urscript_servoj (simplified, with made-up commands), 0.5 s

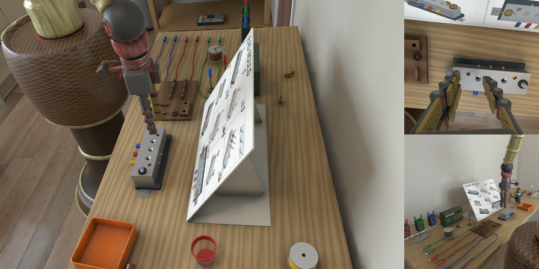R joints 39 19 33 89 0 39 -52, 476 -356 114, -1 0 -100, 24 -97 0, 40. Torso joints 294. Camera 788 -915 672, -22 67 -71, 97 21 -10
servoj([0.6728, 0.3392, 0.5679, 1.5595, -0.0072, 0.6751, -0.9071])
rq_move(177)
set_torso([0.294])

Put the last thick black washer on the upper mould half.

servoj([0.4776, 0.2302, 0.6447, 1.7190, 0.0116, 0.5542, -0.9134])
